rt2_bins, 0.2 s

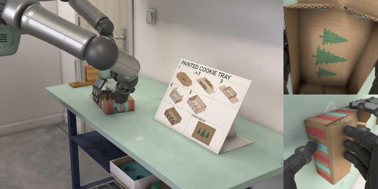R 496 -80 52, 7 75 -66, 7 65 75, 41, tips 0 -31 145, 23 28 146, 0 28 146, -23 28 146. L 530 50 39, 1 -1 -100, 100 0 1, 126, tips 0 81 142, 23 -64 147, 0 -66 146, -23 -68 147. Base. Camera -144 -1538 628, 44 84 -32, 88 -47 0

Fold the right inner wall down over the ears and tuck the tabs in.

0 128 130 122 101 132 129 177 128 128 128 128 127 128 128 127 128 128 127 128 128 128 128 128 128 128 25 128 128 128 128 128 128 128 128 128 128 128 128 128 128 128
